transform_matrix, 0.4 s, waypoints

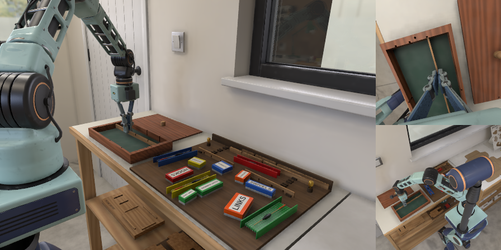R 447 369 43, 0 0 -100, 100 3 0, 3. Base. Camera -46 -588 433, 61 72 -34, 76 -65 1
matrix: -0.031 0.999 0.005 0.447 0.999 0.031 -0.004 0.369 -0.004 0.005 -1.000 0.043; gripper: 0.003
base: 0.000 0.000 0.000

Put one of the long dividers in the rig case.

matrix: -0.041 0.999 0.004 0.447 0.999 0.041 -0.008 0.369 -0.008 0.004 -1.000 0.038; gripper: 0.000
